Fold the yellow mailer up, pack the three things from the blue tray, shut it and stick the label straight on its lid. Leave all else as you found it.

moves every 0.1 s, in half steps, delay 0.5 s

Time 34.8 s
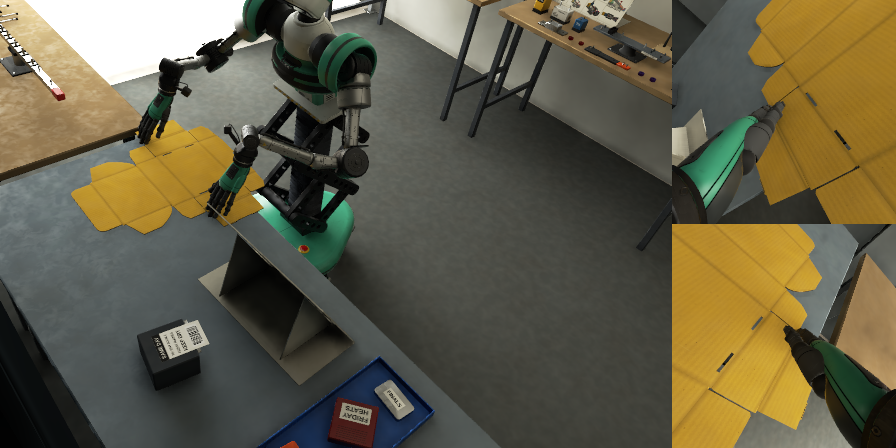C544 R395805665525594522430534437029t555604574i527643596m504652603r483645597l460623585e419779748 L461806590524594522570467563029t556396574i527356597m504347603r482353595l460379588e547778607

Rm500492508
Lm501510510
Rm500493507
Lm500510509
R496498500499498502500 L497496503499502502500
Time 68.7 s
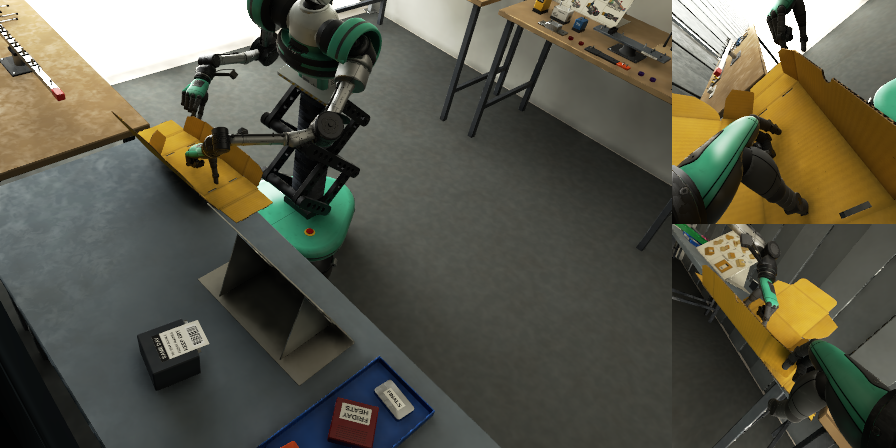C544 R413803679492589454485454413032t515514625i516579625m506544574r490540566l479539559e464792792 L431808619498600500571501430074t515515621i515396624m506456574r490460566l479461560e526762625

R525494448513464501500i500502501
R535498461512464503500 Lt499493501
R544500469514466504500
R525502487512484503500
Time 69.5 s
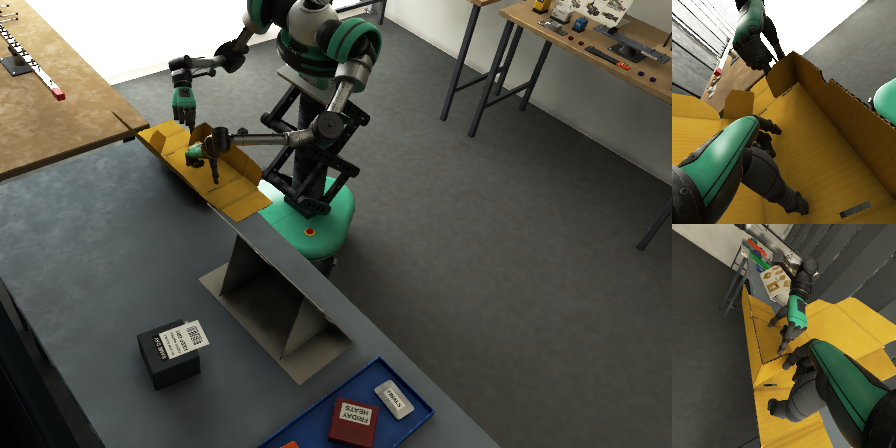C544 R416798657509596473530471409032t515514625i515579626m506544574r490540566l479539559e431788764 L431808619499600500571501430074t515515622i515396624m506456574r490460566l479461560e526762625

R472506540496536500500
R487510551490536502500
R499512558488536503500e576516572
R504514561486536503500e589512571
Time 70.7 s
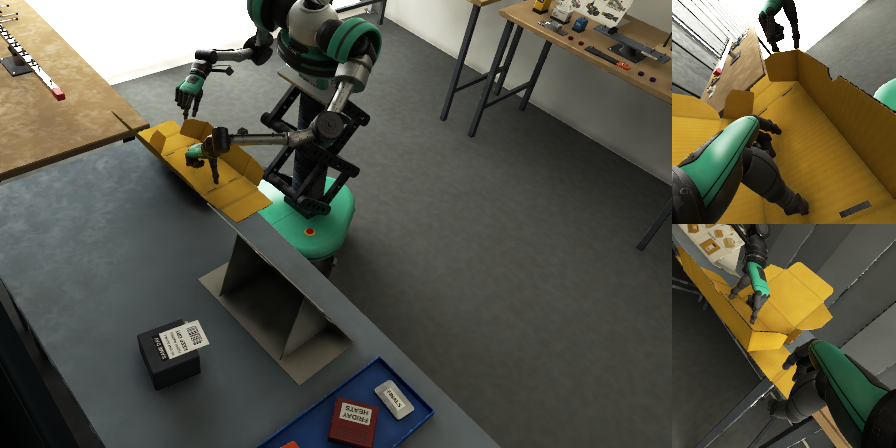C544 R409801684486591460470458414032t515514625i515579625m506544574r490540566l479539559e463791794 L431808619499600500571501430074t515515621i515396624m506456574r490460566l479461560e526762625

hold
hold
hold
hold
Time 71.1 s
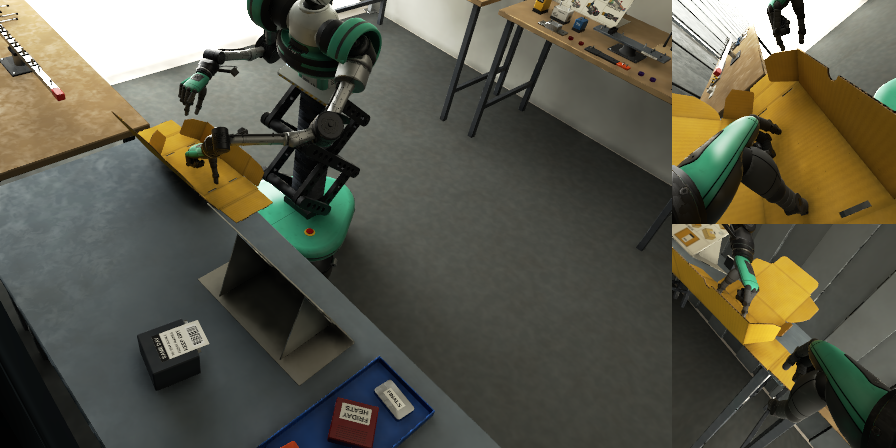C544 R409802687483590459465456417032t515514625i515579625m506544574r490540566l479539559e468790796 L431808619499600500571501430074t515515621i515396624m506456574r490460566l479461560e526762625

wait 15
Lt500493502
hold
hold
hold
Re474488519
Re446474540
R497502497e429462548
R500502496e428458545
Re429456539
Re432454531
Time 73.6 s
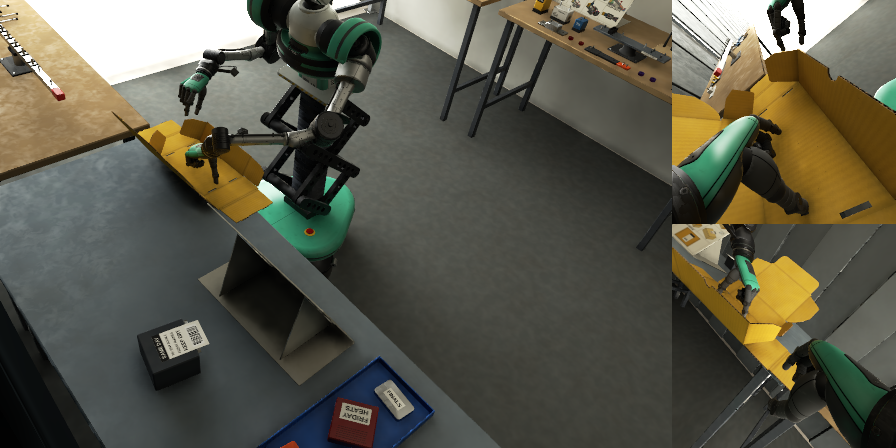C544 R409802687483590459465456417032t515514625i515579625m506544574r490540566l479539559e467790797 L431808619498600500571501430074t515515622i515396624m506456574r490460566l479461560e526762625

Re434452526
R498502495e437450520
Re441452516
Re442450512
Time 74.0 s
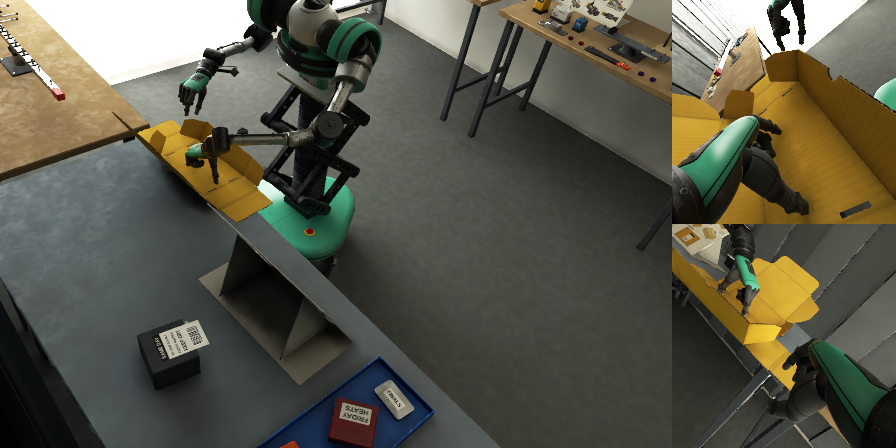C544 R409802687483590460465456417032t515514625i515579625m506544574r490540566l479539559e456784804 L431808619498600500571501430074t515515622i515396624m506456574r490460566l479461560e526762625

Re444450508 Lt499493501
Re447450505
R501506498498500499500t500497500i500503500e461458505
R504526515492506503500t500492500i500509500e526498520 Lt499492502
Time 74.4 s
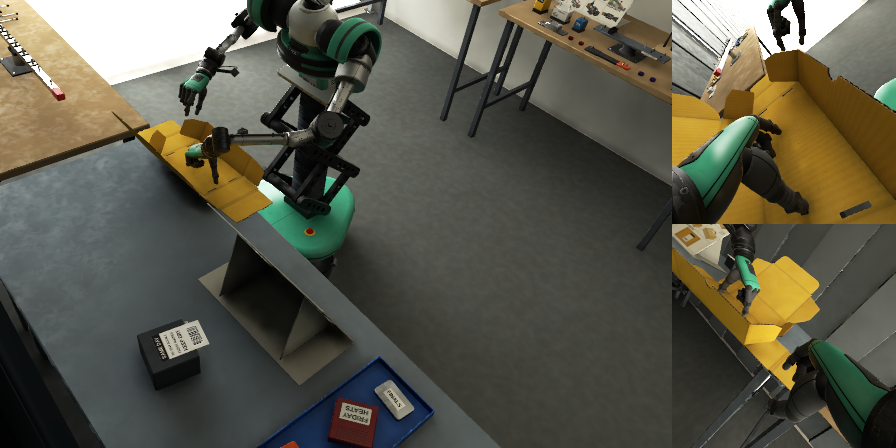C544 R409802687483590460465456417032t515514625i515579625m506544574r490540566l479539559e442774810 L431808619498600500571501430074t515515622i515396624m506456574r490460566l479461560e526762625

R507550534483512508500t500487500i500514500
R509566545480516511500t500484500i500516500 Lt499492502
R509572545482516512500t501483499i501514500
R502576529488514508500t501487498i501512498
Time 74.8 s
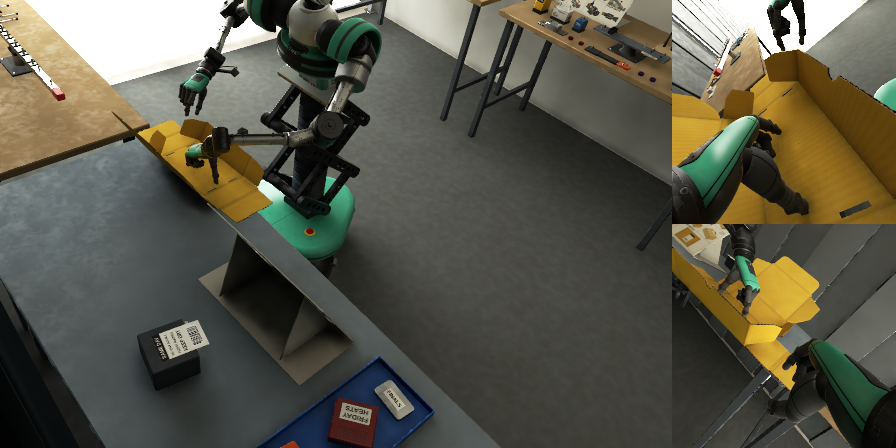C544 R409802687483590460465456417032t515514625i515579625m506544574r490540566l479539559e431764811 L431808619499600500571501430074t515515621i515396624m506456574r490460566l479461560e526762625

R494580508494508504500
R484574487t500497499
R476564470
R469538452 Lt500492502
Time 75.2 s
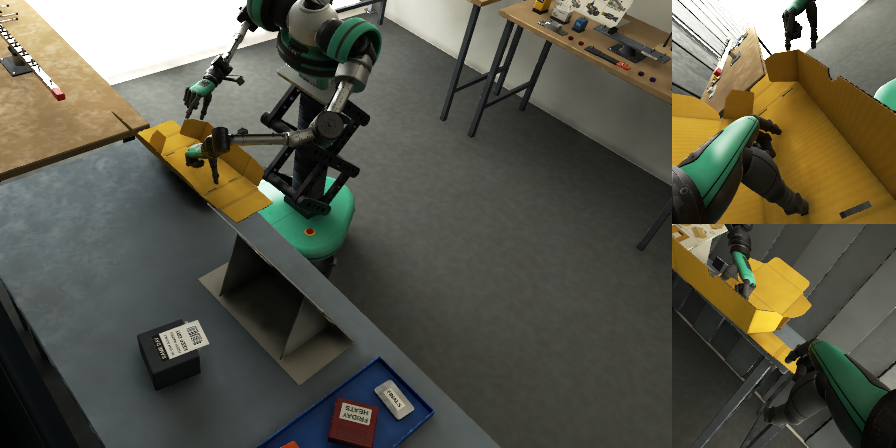C544 R411811694475583451462445426057t515498625i514596625m506544574r490540566l479539559e447769816 L431808619498600500571501430074t515515621i515396624m506456574r490460566l479461560e526762625

R465510441
R474476454501502498500
R491454476503504497500
R502442490503504497500
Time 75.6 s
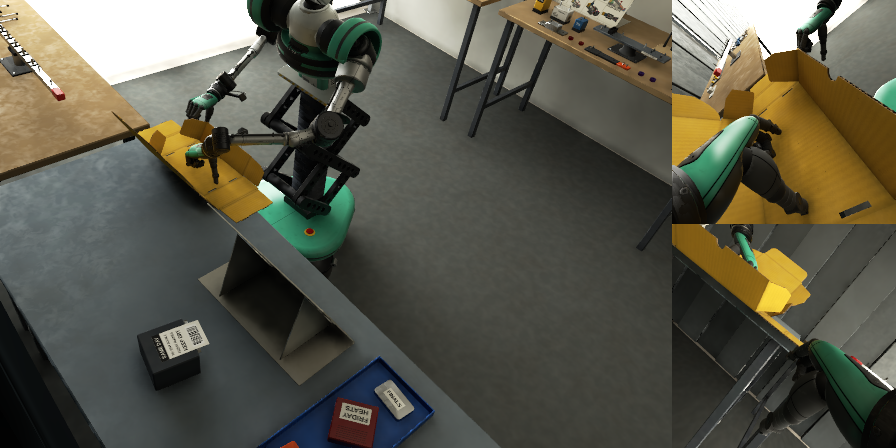C544 R409828694470580448460440430069t515488623i515601625m506544574r490540566l479539559e467781809 L431808619498600500571501430074t515515622i515396624m506456574r490460566l479461560e526762625

R507442490503506497500e471486511
R512448481505512498500e489502495
R520452474505516498500i500506498e512520477 Lt500493501
R528454466503520497500i500508497e533534460
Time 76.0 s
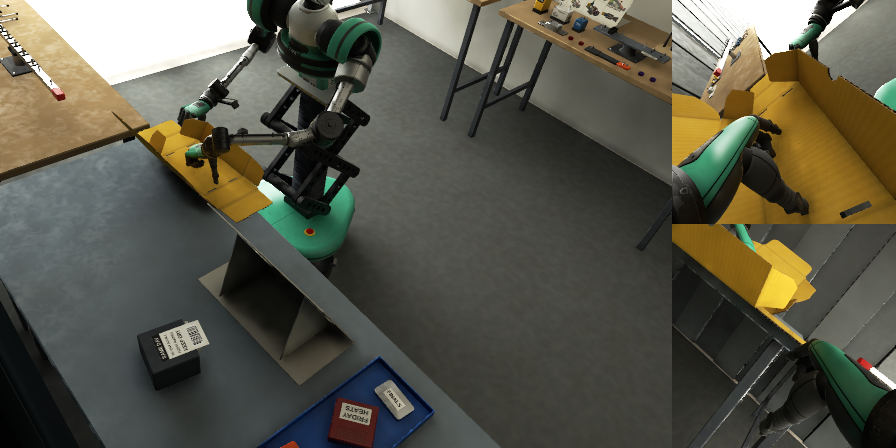C544 R404826686470581449459441431069t515488623i515601625m506544574r490540566l479539559e460784804 L431808619498600500571501430074t515515622i516396624m506456574r490460566l479461560e526762625

R529458464504522495500i501509497e545542446
R524460460498528495500i501508497e564544432
R519462460492532494500i501508497e575542423
R518460460488536493500i501507497e560534423
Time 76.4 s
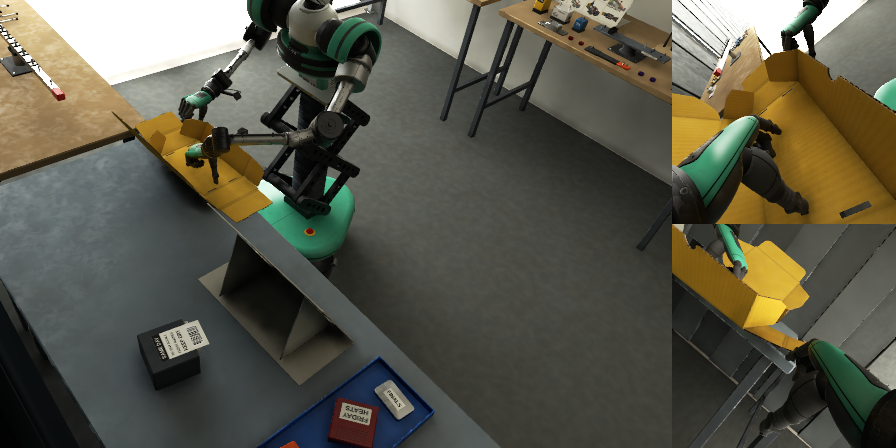C544 R407814683468583454453444432069t515488623i515600626m506544574r490540566l479539559e456784804 L431808619498600500571501430074t515515622i515396624m506456574r490460566l479461560e526762625

R516460459486536492500e534528427
R515460456483536493500e519522426
R515464456485534494500e514520423
R514468452489528495500e500516424
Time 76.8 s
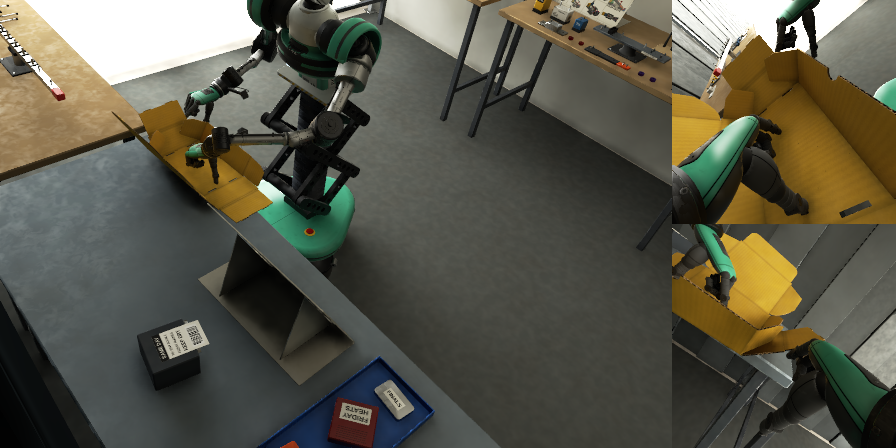C544 R412806677463583459441445441071t515488623i515604624m506544574r490540566l479539559e464790796 L431808619499600500571501430074t515515621i515396624m506456574r490460566l479461560e526762625

R513472445491518496500e484512426
R507474440493506495500e466508433
R498478440499496493500e451504442
R488482442501482492500i500505498e432498460
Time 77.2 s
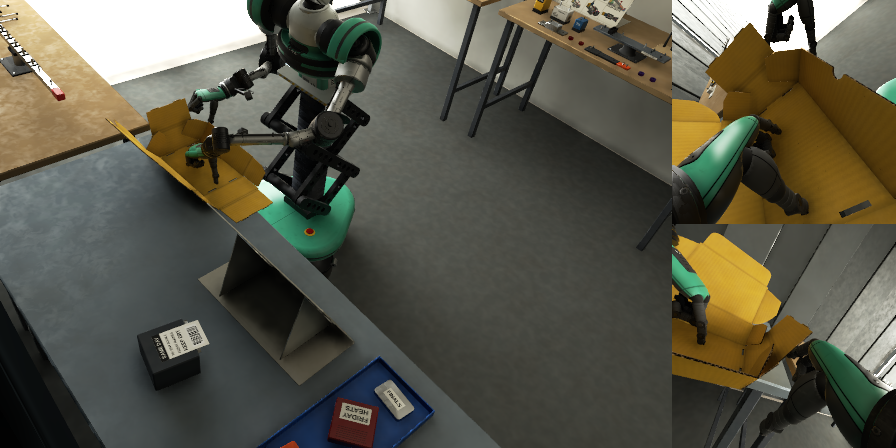C544 R416798670458581460426443464072t515488623i515605624m506544574r490540566l479539559e473796781 L431808619499600500571501430074t515515621i515396624m506456574r490460566l479461560e526762625

R484486447503472493500e418494477
R486494461502468494500i500503498e418490499
R493500475502468494500i500498501m500500501e435488513
R499506482503470493500t502503501i499497501e453488519
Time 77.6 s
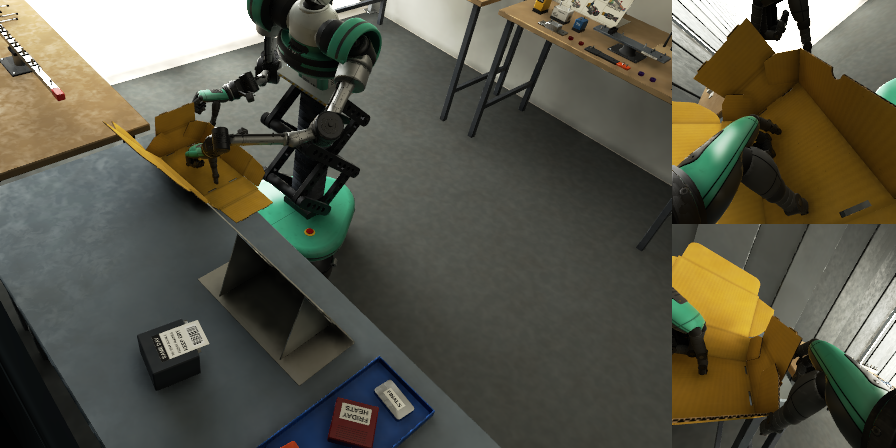C544 R418791659457580459421445475072t515488623i516606623m506544574r490540566l479539559e468799764 L431808619499600500571501430074t515515621i515396624m506456574r490460566l479461560e526762625

R498510484505472489500t503504501
R497514486508474486500i500499500
R497518488512480483500t504505502
R495524487515488480500i503497502
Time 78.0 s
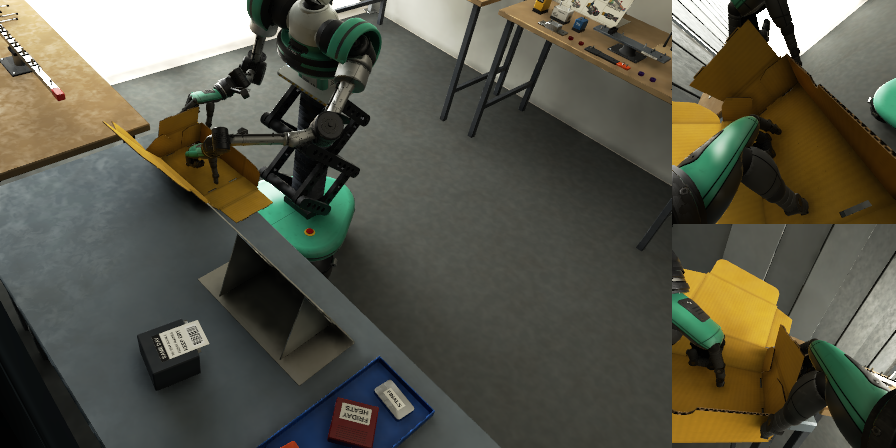C544 R416789651467583454424448460075t513485622i516608623m506544573r490540566l479539559e455798761 L431808619499600500571501430074t515515621i515396624m506456574r490460566l479461560e526762625

R494528489519496478500i503496502
R495524491516498483500t501505501i503494503 Lt500493502
Ri503491504
Ri502490504
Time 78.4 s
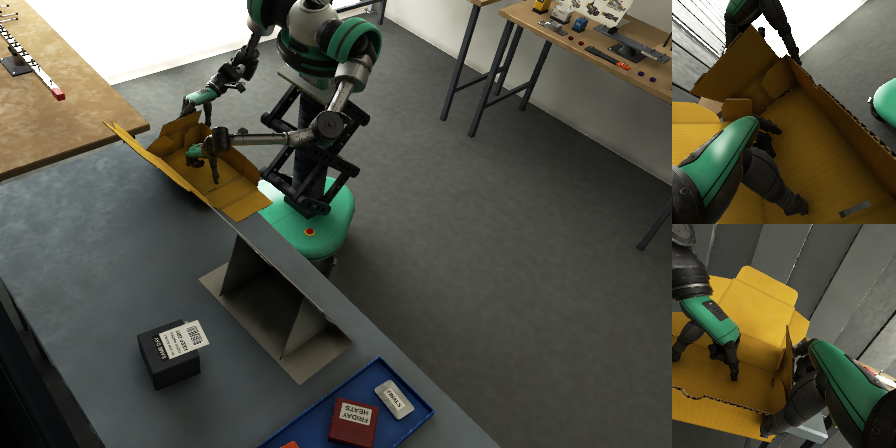C544 R417791650484587454430457443075t515486622i513609622m506544575r490540566l479539559e445795764 L431808619498600500571501430074t515515621i515396624m506456574r490460566l479461560e526762625

R496518494i501489504
Rt500503500
Ri500488504
Ri500488504 Li503512503
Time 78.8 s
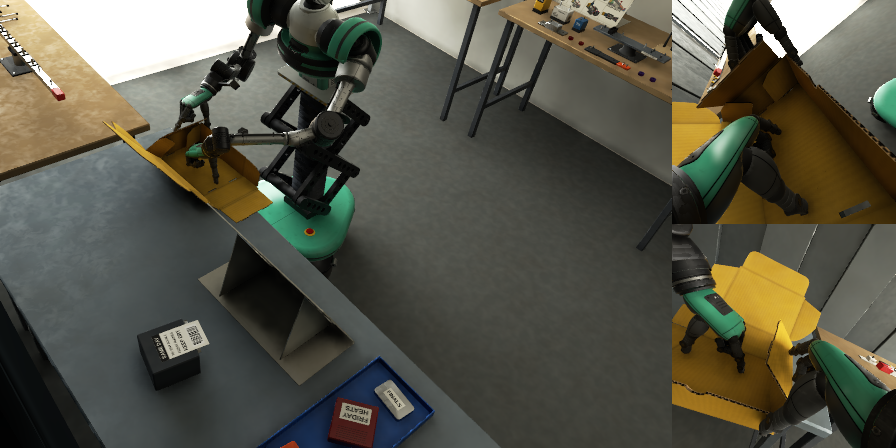C544 R417792649493591460428468439074t516488623i515611621m506544575r490540566l479539559e443794761 L431808619498600500571501430074t514515621i515396624m506456574r490460566l479461560e526762625

Ri500487504
Ri500486504 Lt501493501
Ri499486504
Rt499503501i499486504
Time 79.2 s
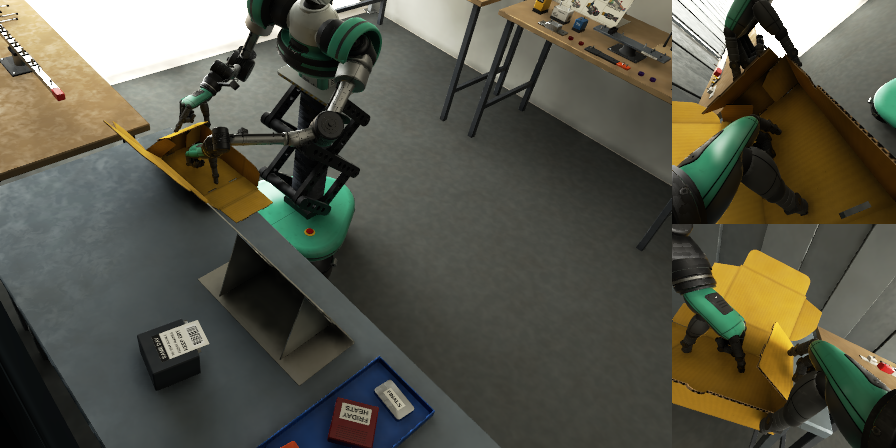C544 R417793649493591460428468439072t516489623i516610622m506544575r490540566l479539559e443794760 L431808619498600500571501430074t514515621i515396624m506456574r490460566l479461560e526762625

Ri499486504 Lt501493502
Ri499485504
hold
Rt499505501i499485504
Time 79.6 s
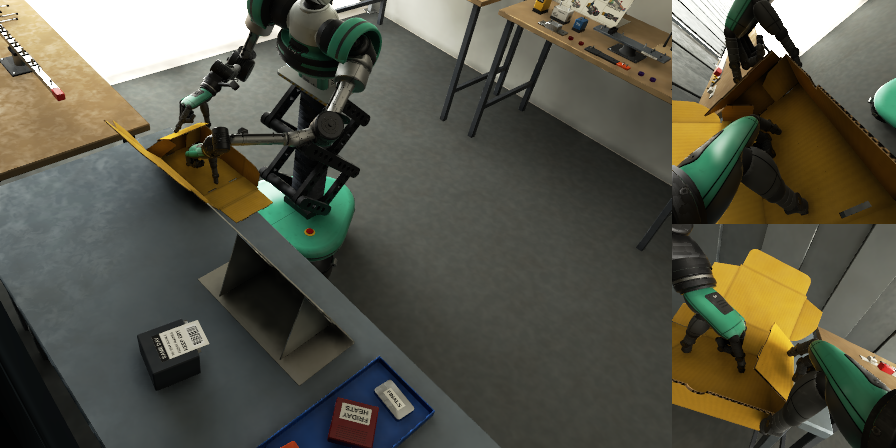C544 R417793649493591460428468439072t516489622i516608623m506544575r490540566l479539559e443794760 L431808619498600500572501430074t515515621i515396624m506456574r490460566l479461560e526762625

Ri500484504
Rt499504501i500484504
hold
hold
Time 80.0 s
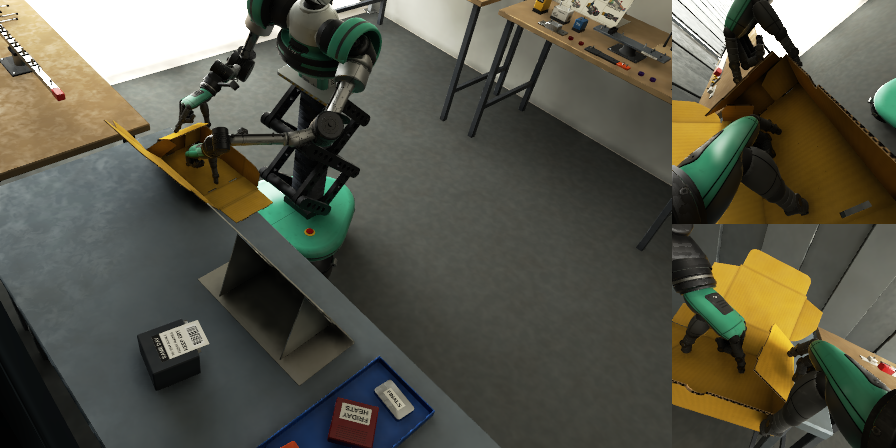C544 R417793649493591460428468439073t516488622i516608623m506544575r490540566l479539559e443794760 L431808619498600500571501430074t515515621i516396624m506456574r490460566l479461560e526762625

hold
hold
hold
Li502513503
hold
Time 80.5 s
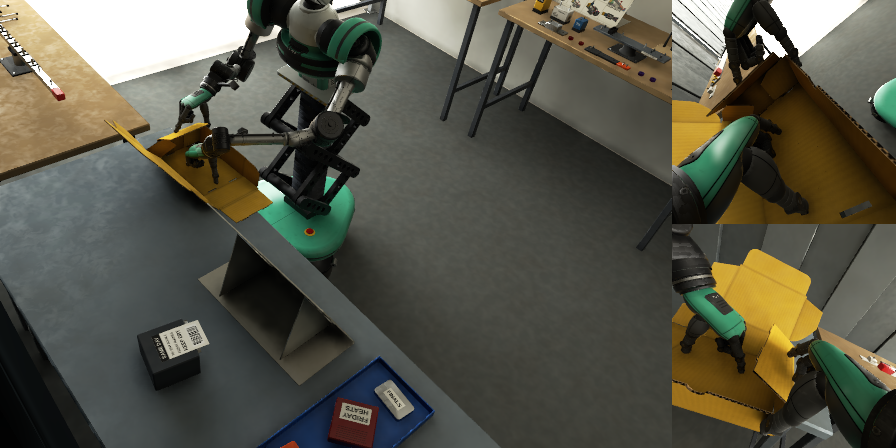C544 R417792649493591460428468439072t516488622i515607623m506544575r490540566l479539559e443794760 L431808619498600500571501430074t515515622i516396624m506456574r490460566l479461560e525762625

hold
Rt498504500
hold
Li501513503
L506528496
L513496490
L524456480
L537422466t501497501
L546410459503498499500t500502500i500493499
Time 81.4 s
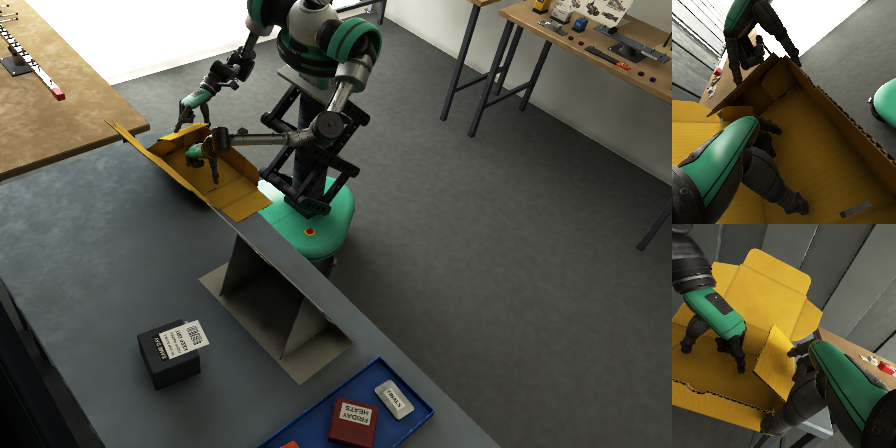C544 R417793649493591460428468439071t515489622i515607623m506544575r490540566l479539559e443794760 L431808619498600500571501430074t515515622i516396624m506456574r490460566l479461560e525762625

L550430454512484497500t500504500i499487498
L548452451525470493500i499488497e536480483
L544474449535458489500
L541484450540452489500
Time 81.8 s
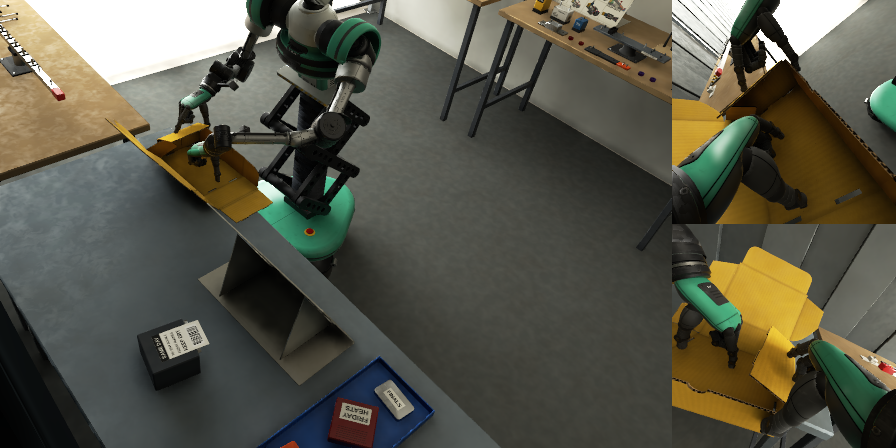C544 R416793648493591460428468439070t515490622i515605623m506544575r490540566l479539559e443794760 L435800615500600500571500430061t515508623i516408627m506456574r490460566l479461560e529759622

L540490454542450490500
Rt499502501 L540490454542452490500
L540492452542452490500
L542490453542450490500
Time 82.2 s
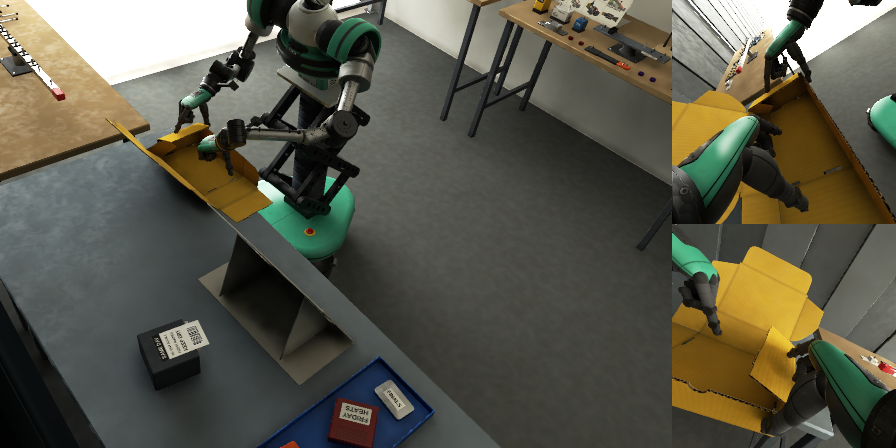C544 R416793648493591460428468439069t515490622i515606623m506544575r490540566l479539559e443794760 L444790607502599511581505441071t515512623i516397625m506456574r490460566l479461560e535756619

L543490456542450490500
L541490455542450490500
L530490456540452489500
L514486458540452489500
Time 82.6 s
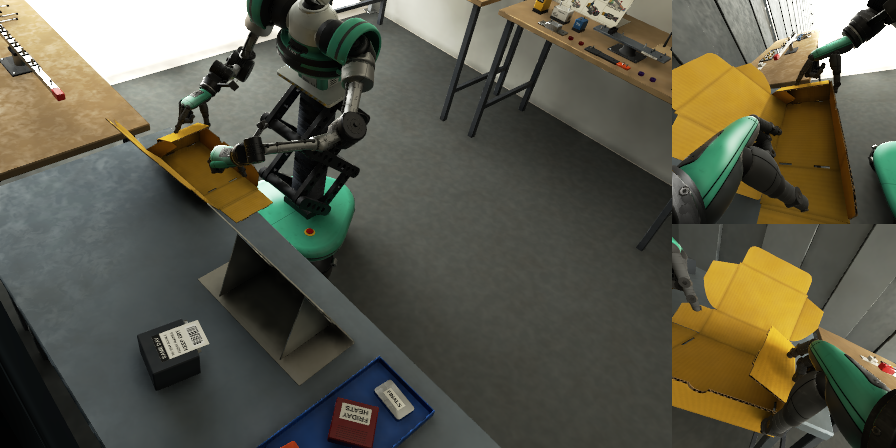C544 R416793648493591460428468439070t515489622i515605623m506544575r490540566l479539559e443794760 L452787599501592540596511474071t515512623i515397625m506456574r490460566l479461560e542756618

L494480458541450492500e512492497
L479478458541450492500e504492495
Rt500503500 L472474459540450489500
L469476460542452490500
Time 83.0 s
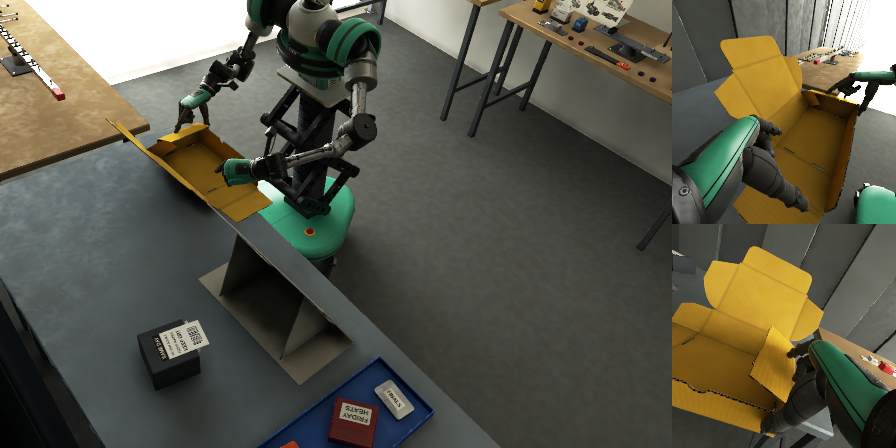C544 R416793648493591460428468439070t515489623i515605624m506544575r490540566l479539559e443794760 L460784591488576563599505513071t515512623i515397625m506456574r490460566l479461560e550756618

L469476460541450492500
Ri501486504 L467482460539452491500
L458508451527466494500
L446538444512484497500
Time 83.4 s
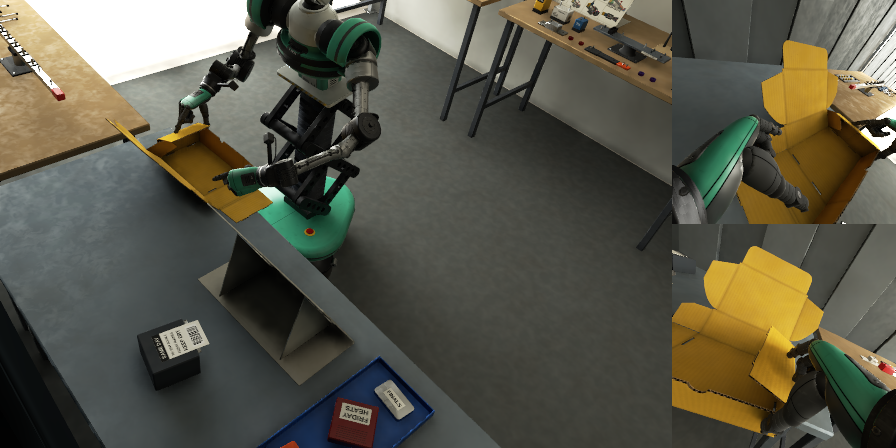C544 R416793648493591460428468439070t515490623i515605624m506544575r490540566l479539559e442794760 L457778582466555576586486548071t515512623i515397625m506456574r490460566l479461560e552755618

L430546476
L421530522
Ri500486503 L441510551494500504500
L473492558490502509500
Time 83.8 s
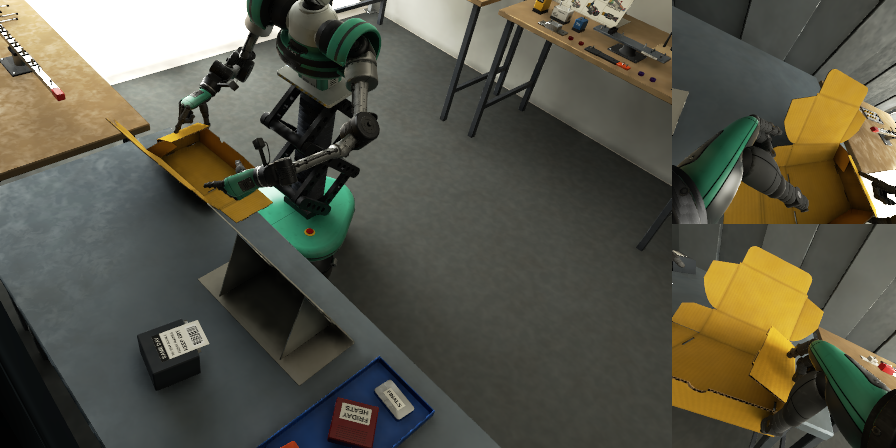C544 R417793648493591460428468439069t515490622i515606624m506544575r490540566l479539559e442794760 L449774573446539574567467566071t515512623i515397625m506456574r490460566l479461560e548754617

L506482551489512515500
L525480543490522518500i500497499e538514503
L535484539487522520500e547516507
L539488545482514521500i500497499e569524512
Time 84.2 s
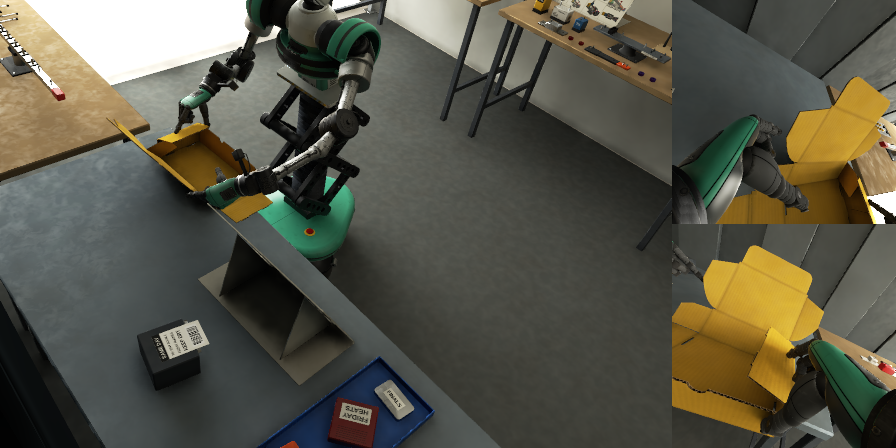C544 R416793648493591460428468439069t516490622i516605624m506544575r490540566l479539559e443794760 L436780573445538574566465567071t515512623i515397625m506456574r490460566l479461560e535753618

R502514501504500495500 L544496550478506521500e583530521
R502514501508498492500 L544498550478502521500
R503514499508498492500 L531498535485502515500i500501500
R503514499508498491500 L513500516
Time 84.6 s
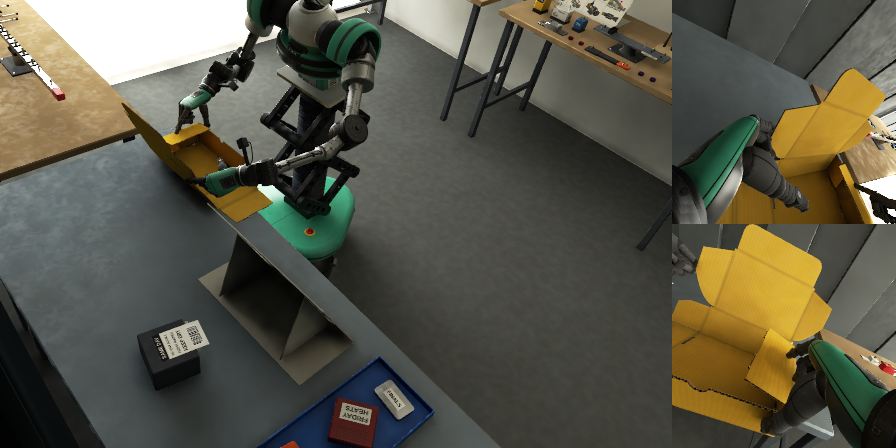C544 R416793648493592460428468439068t515490622i516604624m506544575r490540566l479539559e442794760 L438777583448538576575478562072t515512623i515395624m506456574r490460566l479461560e543759619

R503514499508496491500
R503514499508496491500i500488503 Lm500501500
hold
hold
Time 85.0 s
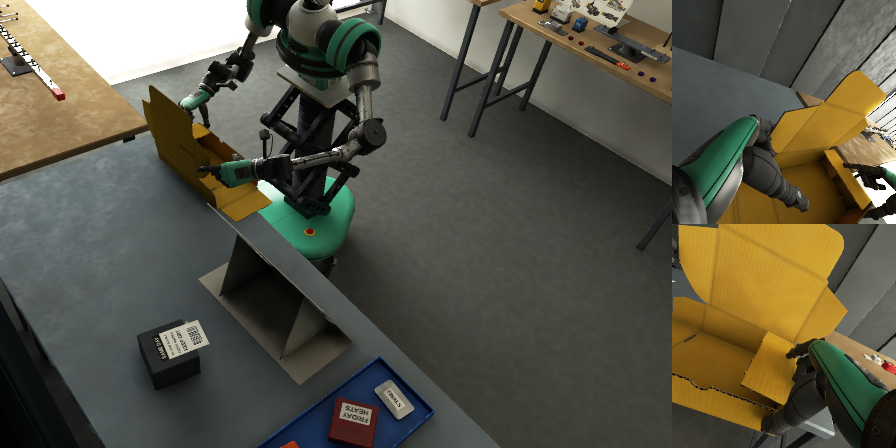C544 R416794648496593462428471437067t515491623i516603624m506544575r490540566l479539559e442794759 L447776592444541572579499562073t515512623i515393623m506456574r490460566l479461560e559764623

hold
R502514501
Rt501501501 Lm500499500
Li501501500
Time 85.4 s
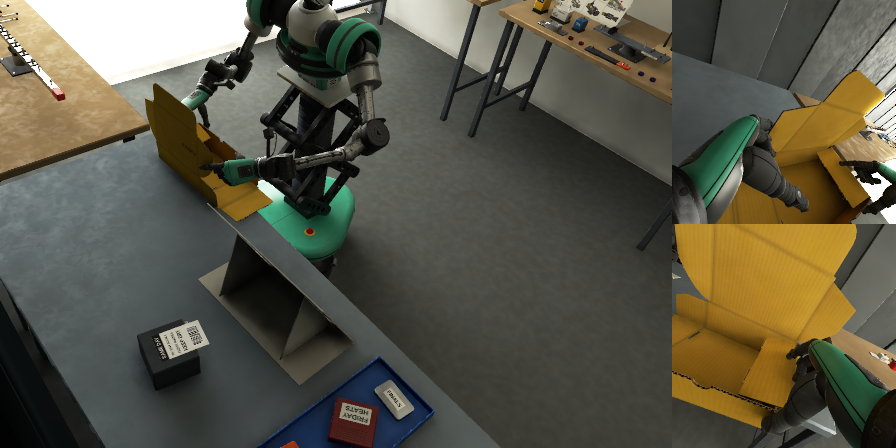C544 R417794648501594465428476435067t515491623i515603624m506544575r490540566l479539559e441793757 L448776593444541572579500561072t515512623i515394623m506457574r490460566l479461560e562764624

Li501502501
Rt501501500 Li501503501
Ri501489503 Li500505502
Li500506502
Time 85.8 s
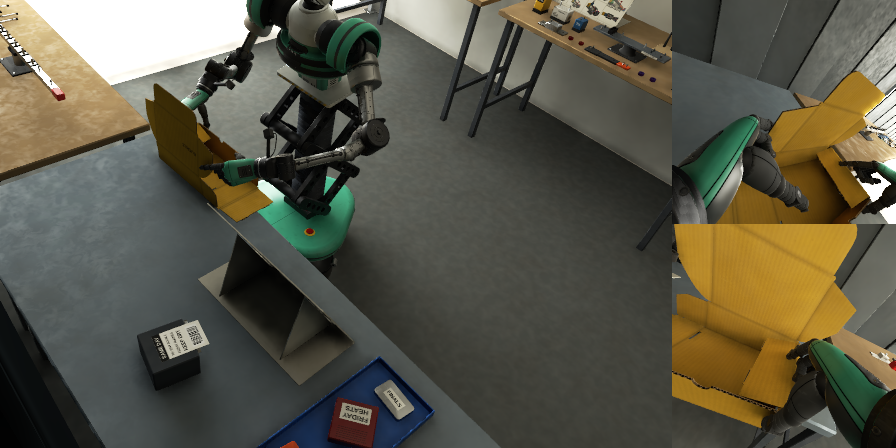C544 R417794648501594465428476435067t515491623i515603625m506544575r490540566l479539559e441793757 L448776593444541572579500561072t515512623i515394623m506457574r490460566l479461560e562764624

Li500506502
Ri501489502 Li500506501m500499501
Rt500501501i501490502 Li500506501
Ri501491502 L499500502499500502500m500499502
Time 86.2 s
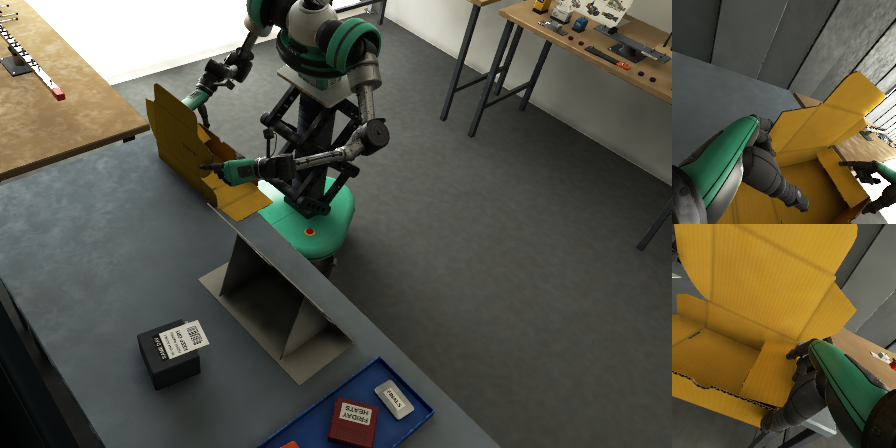C544 R417794648501594465428477435067t516491623i515603625m506544575r490540566l479539559e441793758 L448776593444541572579500561071t515512623i516395624m506457574r490460566l479461560e562764624

Rt500501500 Li500504501m500499502
Ri500491502 Li500505501
Ri500490502
Li500506502m500498502
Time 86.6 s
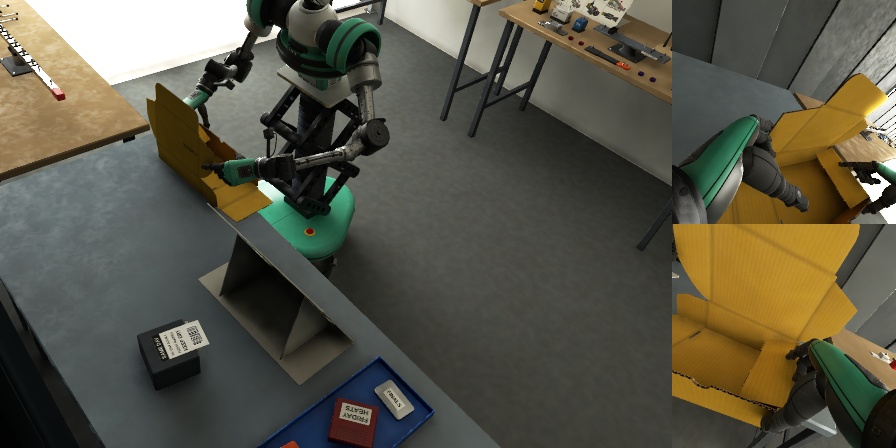C544 R417794648501594466428477435066t516491623i516602625m506544575r490540566l479539559e441793758 L448776593444541572579500561069t515512623i516400625m506457573r490460566l479461560e562764624

Rt500502500 Li501507502
Ri499490502
Li500507501m499498502
R502510501503500497500t500501501
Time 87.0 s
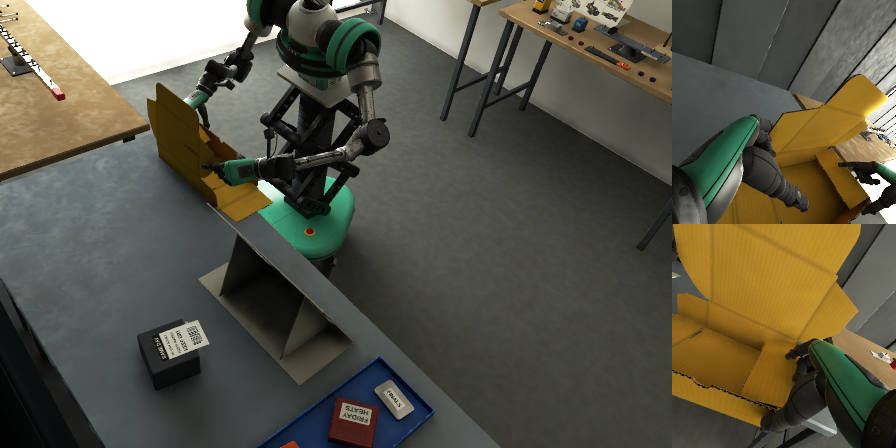C544 R417794648501594466428477435066t516491623i516602625m506544575r490540566l479539559e441793758 L448776593444541572579501561068t515512623i515401625m506457574r490460566l479461560e562765624

hold
hold
Rt500501500
Ri499491502 Lm500498501
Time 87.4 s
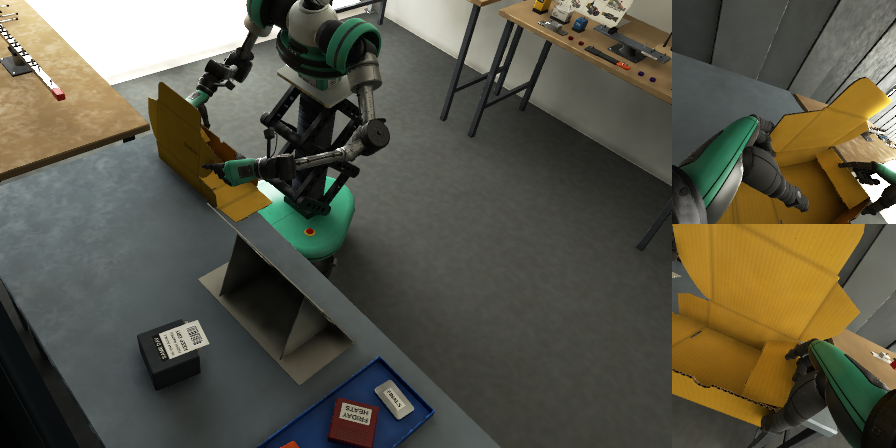C544 R417795648501594466428477435065t516492623i516601625m506544575r490540566l479539559e441793758 L448776593444541572579501561067t515512623i516403626m507457574r490460566l479461560e562765624

R501510503503500497500 Li499506501
R498510504503498497500 L500500500
R498510504503496497500 L519502478i499506501
R498510504504496495500 L548504445m499498502
R498510504 L574508445494506499500m500500501
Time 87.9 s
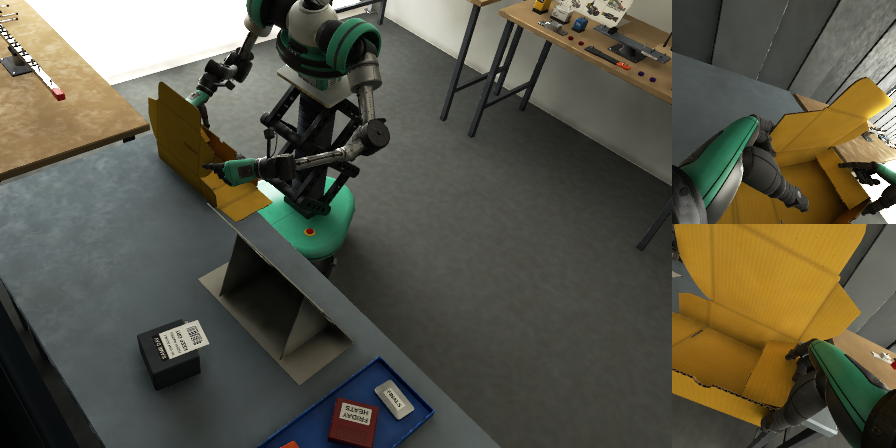C544 R417795648501594466428477434065t515492623i516601625m506544575r490540566l479539559e441793757 L448776593443541572579501562067t515512623i516403626m506457574r490460566l479461560e562765624

L585516476485516500500m500501499
L572524514476526500500i500491499m500502499
L553526538467534501500i500487498m500501499
L520524550461542500500i500489497e505494498
L489522550456546501500i500494498
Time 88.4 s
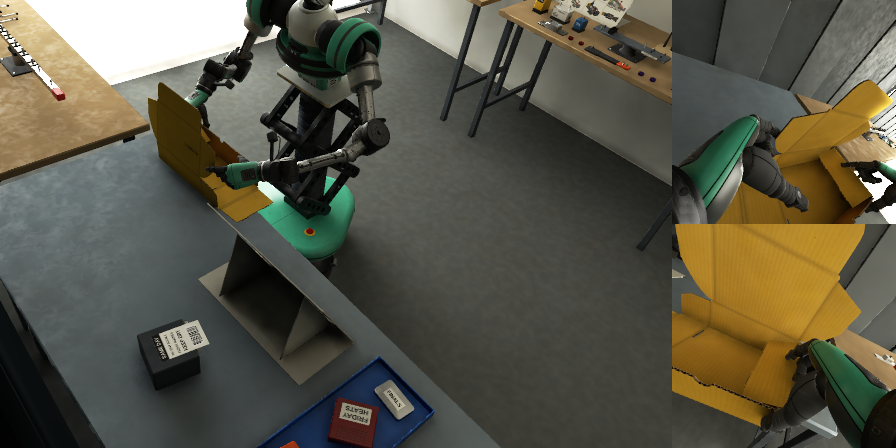C544 R417795648503594466430478432065t516492623i516600625m506544575r490540566l479539559e440793758 L452776588444541572579501561066t515512623i515407626m506455575r490460566l479461560e562764624

Rt500499500 L468520547454548502500
Rt499497500 L462518547454548502500
L459514543456546501500
Rt499497500i498491502 L456512542456546501500
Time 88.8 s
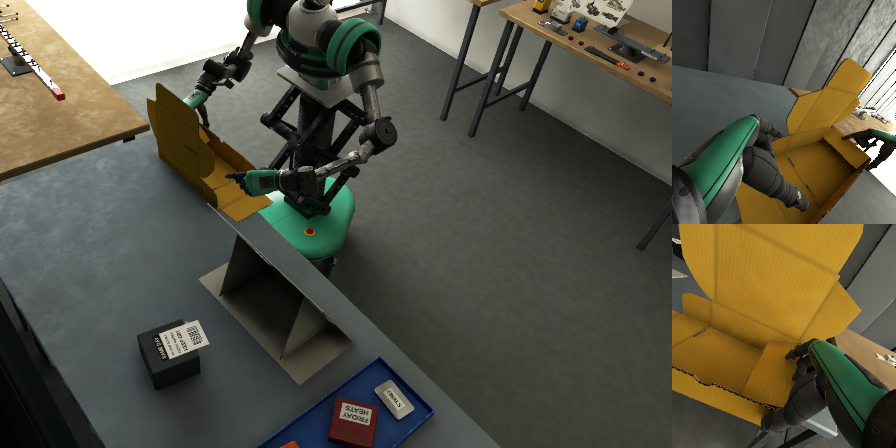C544 R417795648503594466430478432065t516492623i516601625m506544575r490540566l479539559e440793758 L468782589457554572589512544070t515512623i515398625m506456575r490460566l479461560e568763625

L453508538454546502500
Rt500499500i498491501 L448502534454546502500
Ri499492501 L447500531455546502500
Ri499493501 L445500531455546502500
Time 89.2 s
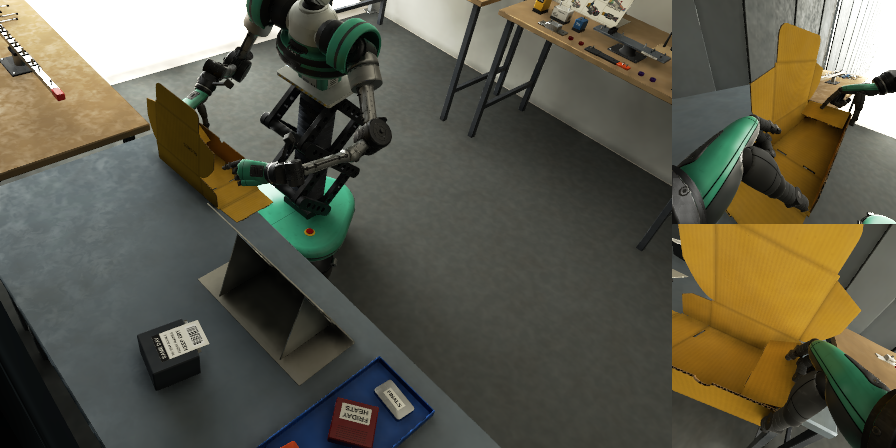C544 R417795648503594466430478432066t515491623i516600625m506544575r490540566l479539559e440793758 L464786598476574563597521511072t515512623i515394624m506456574r490460566l479461560e562763623

L447502531454546502500
Rt501501501i499492502 L447504531454544502500
Ri499491502 L446522533464536502500
L441550535478524501500e450502511
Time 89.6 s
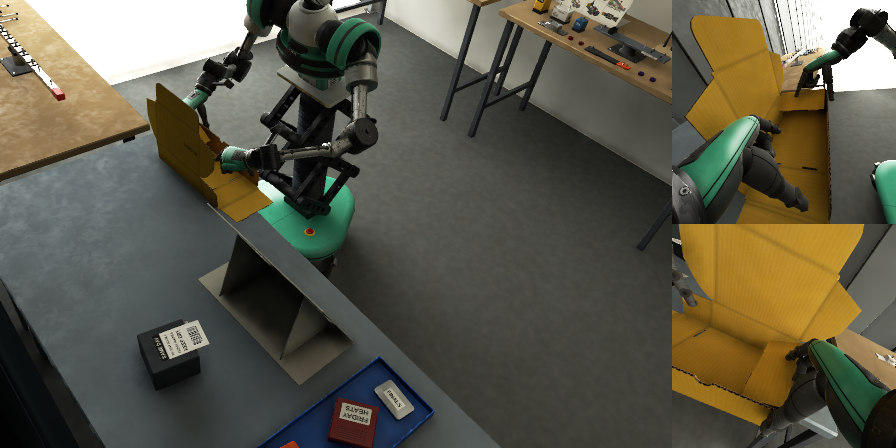C544 R417795648503594466430478432070t514487623i515600625m506544575r490540566l479539559e440793758 L456789605493591541594520473072t515512623i515394624m506456574r490460566l479461560e550762621

Rt501502501 L438574536489512500500e450512520
Ri498490502 L439582535
L458572526
L482554512499498502500
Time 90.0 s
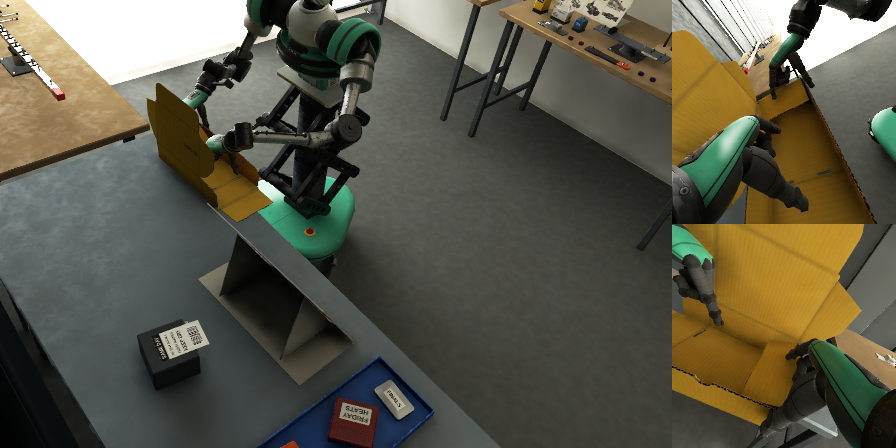C544 R417795648503594467430478432070t515487623i515601625m506544575r490540566l479539559e440793758 L445789610500599511579507439072t515512623i515394624m506456574r490460566l479461560e538759620

R498510506506494501500 L497538501
R496510509512482503500t500501500 L501534498
R493508510514474504500 L503534499
R492508509514472504500t499499500i499491502 L503534497
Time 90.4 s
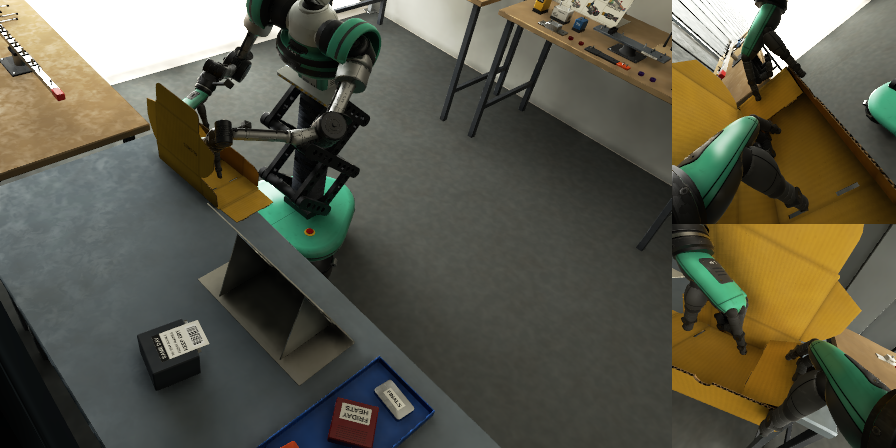C544 R417795648503594467430478432070t515487623i515601625m506544575r490540566l479539559e440793758 L433802617501600501571500430072t515512623i515394624m506456574r490460566l479461560e526760624

R491510507513472506500 Lt499497501
R489510506512472507500i500492501
R487510505509474508500 L503534497
R488510503509474508500i500492501 Lt499496501
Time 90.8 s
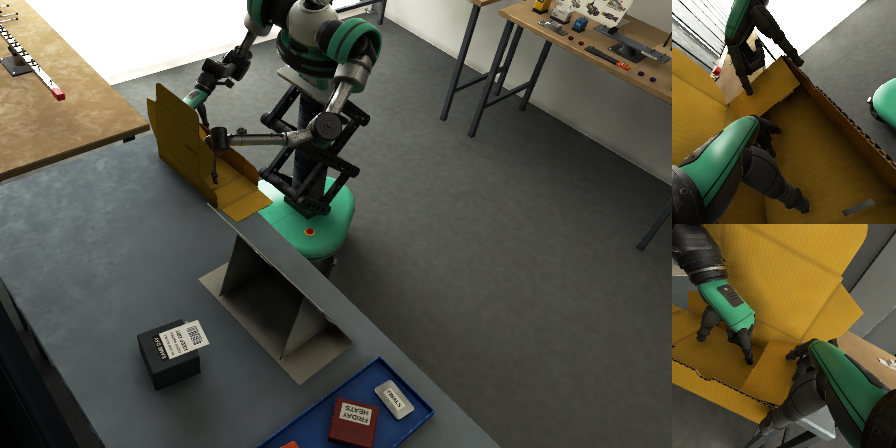C544 R417794649503595469435479427068t516489623i515600625m506544575r490540566l479539559e438792759 L430808619499600500571500430074t516514622i515394624m506456574r490460566l479461560e524763626

R483510495510482507500i500493502
R476510481510492507500i500492502
R474510469512500507500i501492502 Lt499495502
R474514465514504508500
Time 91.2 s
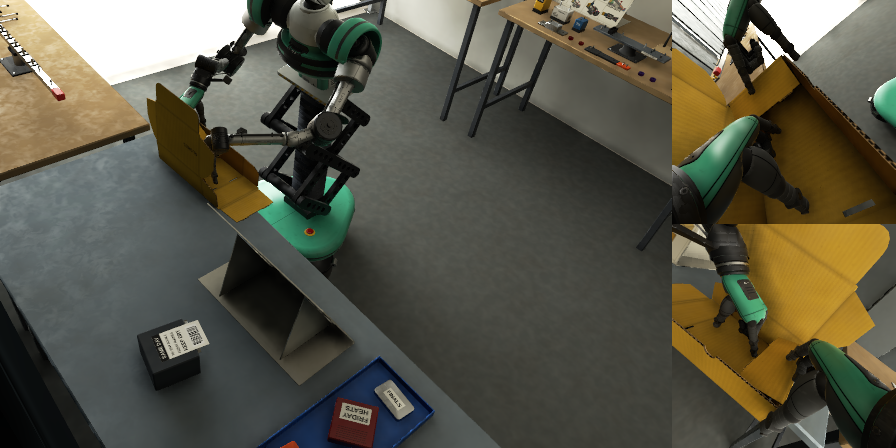C544 R416794651503597477452481414069t515488623i514601625m506544575r490540566l479539559e431789760 L430808619499600500571501430074t516514622i515394624m506456574r490460566l479461560e524763626

R480514472513504506500i499499500 Lt499494502i501501500
R487514485i499501500
Ri498502499 Li501501500
R493512497i498503499 Lt499494502
